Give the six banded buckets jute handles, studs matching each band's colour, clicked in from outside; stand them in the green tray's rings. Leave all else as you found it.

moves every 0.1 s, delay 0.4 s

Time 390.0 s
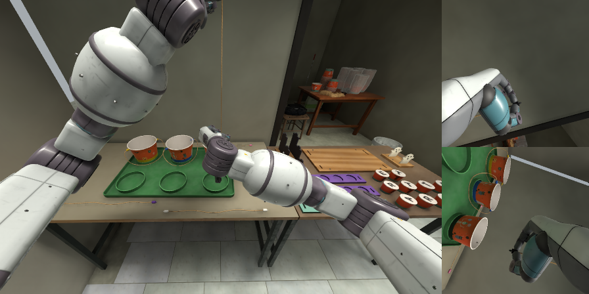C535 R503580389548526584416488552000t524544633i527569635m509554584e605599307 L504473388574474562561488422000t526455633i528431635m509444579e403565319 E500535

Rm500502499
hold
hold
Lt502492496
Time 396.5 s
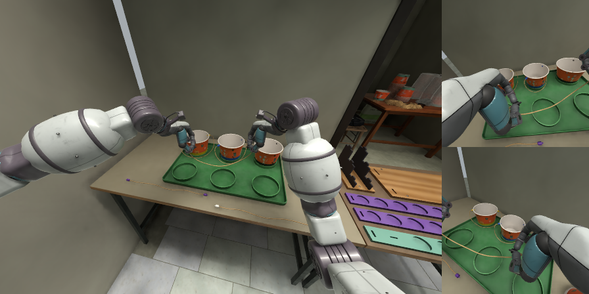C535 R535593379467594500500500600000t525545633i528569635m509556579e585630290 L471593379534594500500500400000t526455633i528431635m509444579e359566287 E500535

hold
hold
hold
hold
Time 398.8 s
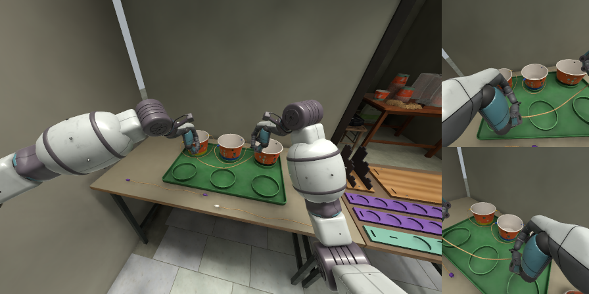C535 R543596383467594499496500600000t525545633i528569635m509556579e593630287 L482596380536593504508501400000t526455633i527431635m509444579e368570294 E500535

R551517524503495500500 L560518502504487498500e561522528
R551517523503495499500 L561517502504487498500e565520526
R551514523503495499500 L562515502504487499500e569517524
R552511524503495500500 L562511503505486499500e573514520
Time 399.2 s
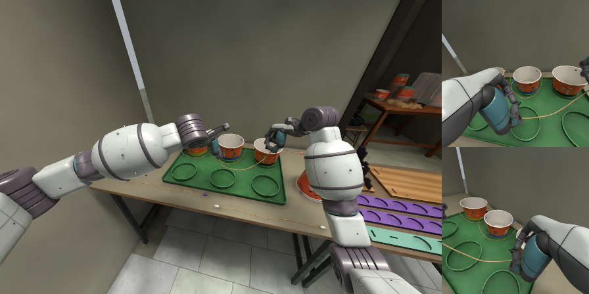C535 R564604393467594498488498599000t525545633i528569635m509556579e602627285 L507603381538592514527504404000t526455633i527431635m509444579e390579308 E500535

R551512524502494500500 L562513503505486499500e574513515
R550514523502495500500 L561515503504487499500e574511510
R546518522503496500500 L557519502504488499500t500493497i502508495e570511505
R541522519502496499500 L550521502504489499500e563510500
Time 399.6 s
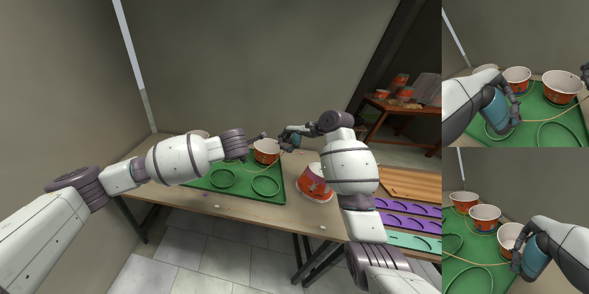C535 R586610403468595499480495598000t525545633i528569635m509556579e610621286 L532610383536590526545508411000t526455633i527431635m509444579e418587318 E500535

R530519514502497499500 L537519501503492500500e547508498
R519512509502498499500 L523513501502495500500
R508507504 L510507500
hold
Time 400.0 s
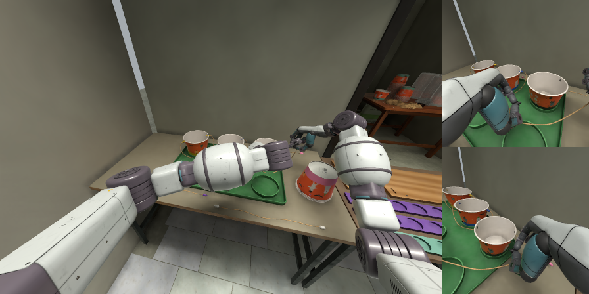C535 R607617413467594499473492596000t525545633i528569635m509556579e615613290 L557617385532587537561511421000t526455633i527431635m509444579e447591321 E500535

hold
hold
hold
hold
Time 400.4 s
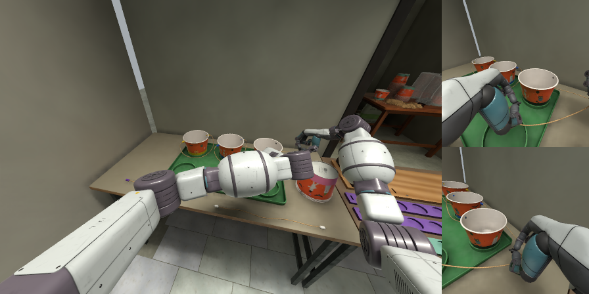C535 R615622417468595499470491595000t525545633i528569635m509556579e615610292 L566621385529586541566513426000t526455633i528431635m509444579e456593320 E500535

hold
R500501500
hold
hold
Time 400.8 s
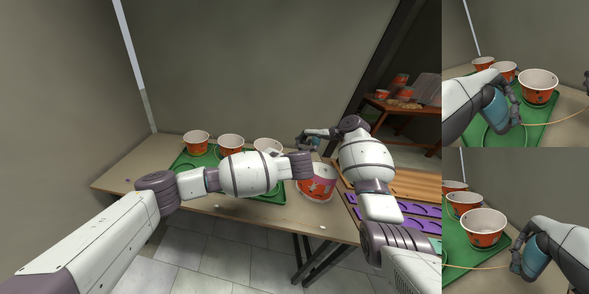C535 R614622417468595499470491595000t525545633i528569635m509556579e616611291 L566621386530586541565513426000t526455633i528431635m509444579e456593320 E500535

hold
hold
hold
hold
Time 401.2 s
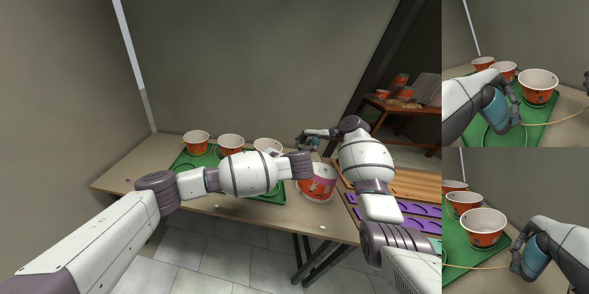C535 R615622417468595499470491595000t525545633i528569635m509556579e616611291 L566621386530586541565513425000t526455633i528431635m509444579e456593320 E500535

R497500505 L497501505499499502500
R493501511500499500500 L493501511497498503500
R488503519500498500500 L488502519494498506500
R483504525500498500500 L483503525492498508500e505486506
R480504529501498500500 L481503529492497508500e505483506
R480504530 L481503530493497507500e505485505
R481503528501499499500 L482503528495498505500e502489504
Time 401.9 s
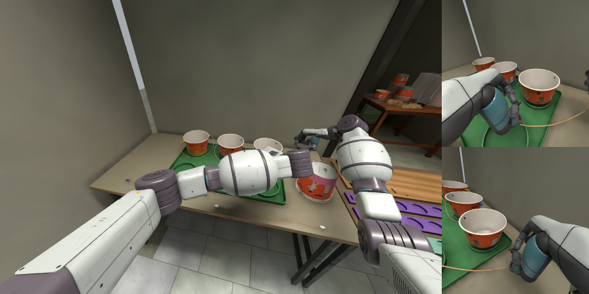C535 R613622420468595499469491595000t525545633i528569635m509556579e613608295 L564622389526588539566513426000t526455633i528431635m509444579e457591321 E500535

R483502526 L483502526498499503500
R484501524 L484501524
R485501522 L486501521
R489501516 L489501516
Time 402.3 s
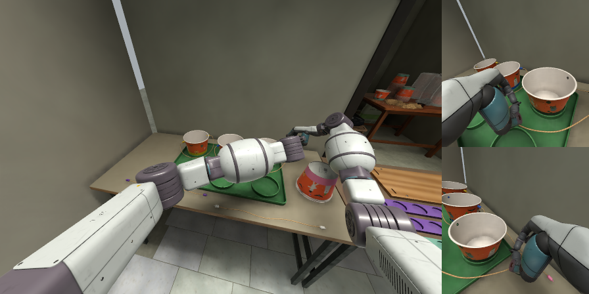C535 R604624432468595498467490594000t525545633i528570635m509556579e606600305 L555624400515595529568512427000t526455633i528431635m509444579e459585323 E500535

R493500511 L493501511
R498500505 L497500505
Rt503509497
hold
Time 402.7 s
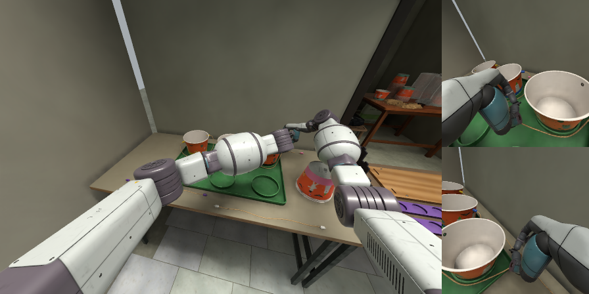C535 R598625442468595498466490594000t525545633i528570635m509556579e600592312 L549624410513595528568512428000t526455633i528431635m509444579e457584324 E500535

hold
L499501500
hold
hold
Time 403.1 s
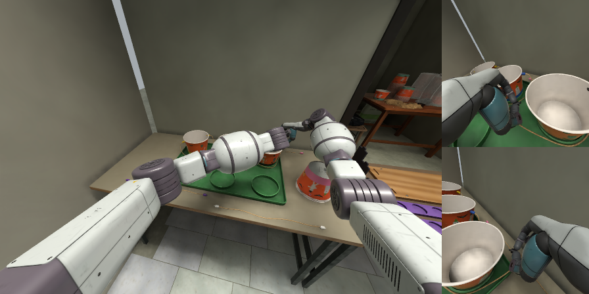C535 R597625444468595499466490594000t525545633i528569635m509556579e599590313 L548624412513595529568513428000t526455633i528431635m509444579e456584324 E500535

R497502499501498500500 L503502502499500501500
R494503497502497501500 L506504504498499501500
R493504497503496501500 L507505505498498501500
R494505497503496501500 L507505505499498501500e514495501
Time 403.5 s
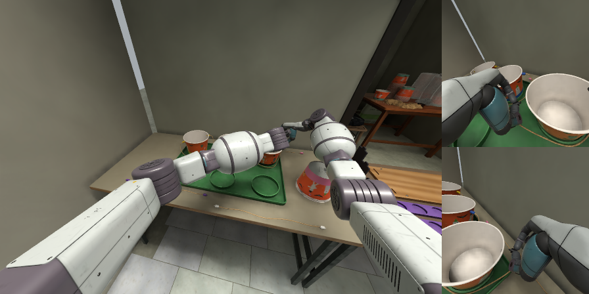C535 R597625444468595499467490594000t526545634i528570635m509556579e599590313 L547625412513595529568513428000t526455633i528431635m509444579e456584324 E500535

R494503497 L506503504e510492502
R494501497500499500500 L505501503e506491502
R496500498 L503500502e503491503
Le500492503
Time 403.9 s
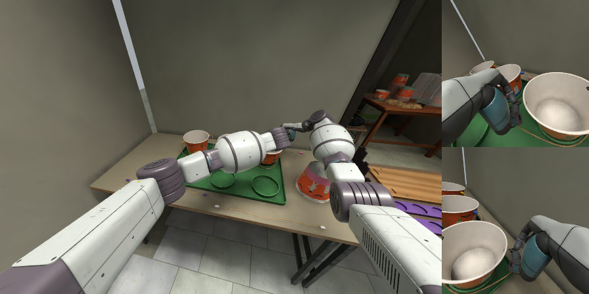C535 R595626443468595501462486592000t526545634i528570635m509556579e599594312 L549626414511596526569512429000t526455633i528431635m509444579e462583324 E500535

R499503499 L501502500e500492503
Le500491503
R499502499 L501501500
L501500500e500492502
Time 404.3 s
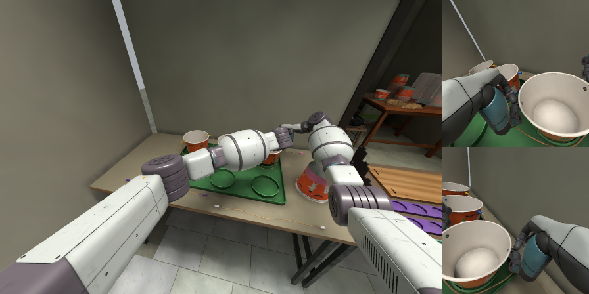C535 R593627442468595501461486591000t526545634i528570635m509556579e599595312 L551627415510596527569512429000t525455633i528431635m509444579e463579325 E500535

Le501491503
hold
hold
hold
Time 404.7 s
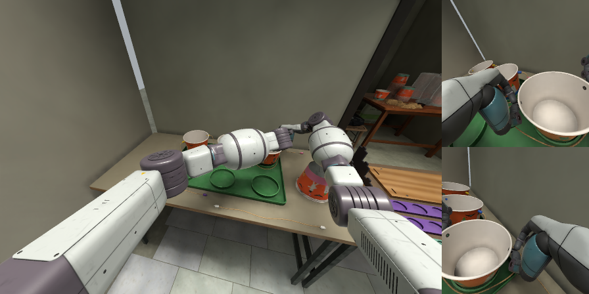C535 R593628442468595501461486591000t526545634i528570635m509556579e599595311 L551628415510596527569512429000t525455633i528431635m509444579e463576326 E500535

hold
Rt501511494i501490494 L501500500t501491497i502511494
R498501499t502517490i502484490m500499501 L502501501t502485493i503516490m500500501
Rt502519489i503482489 L503501501t502482491i503518488
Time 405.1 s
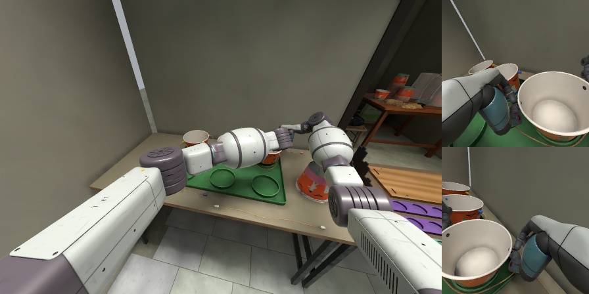C535 R593628442468595501461486591000t526545634i528570635m509556579e599595311 L551627415510596527569512429000t525455633i528431635m509444579e463575326 E500535

R497502498t503520488i504481488m501500500 L504501501t502481490i503520487
R492502496i502480488m500500499 L507502504
R489504493 L511503506t503482491m500500499
R489504494i504481488 L510503505
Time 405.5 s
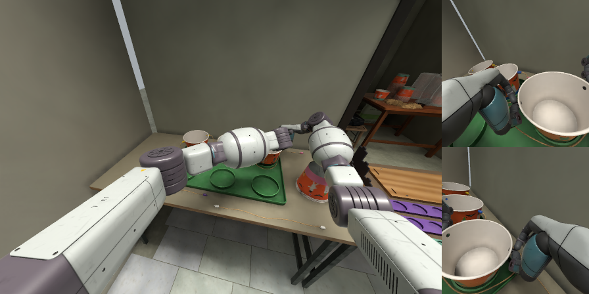C535 R593628442468595501461486591000t526545633i529570635m509556579e599596311 L551628415511596527569512429000t525455633i528431635m509444579e463575326 E500535

Rt503519489i504480488 Lt505481490i504519489
hold
hold
hold
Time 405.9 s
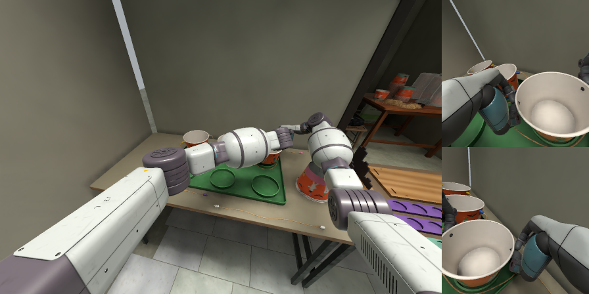C535 R591628440468595501461486591000t524546633i528570636m509555579e599599309 L553628417510596527570512429000t522454632i528431635m509444579e466575326 E500535

hold
hold
hold
R495502500t502515492i503484491 L505501500t505486493i503515492
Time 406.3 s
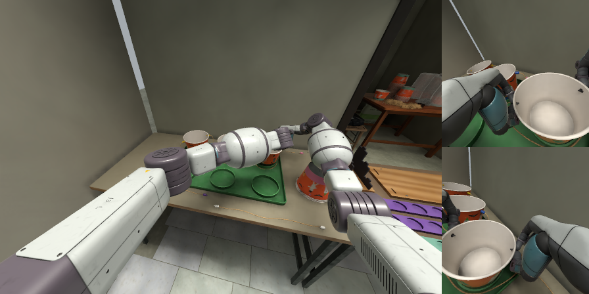C535 R591628440467595501461486591000t524546633i527570636m509555579e599599309 L553628417511596527570512429000t521453632i527431635m509444578e466575326 E500535

R497502501t501505498i501494498 L503501499t502495498i501505498
R499501502t500499500i499500500 L501500498t500501500i500501500
R500500502i498501500 L500500498i500499500
R502501502t501499500 L498500498t500501500i500499500
R504501502t501499500i500502500 L497500498t500501499
R505499503t500497500i499504500 L496499497t500503499i499497499
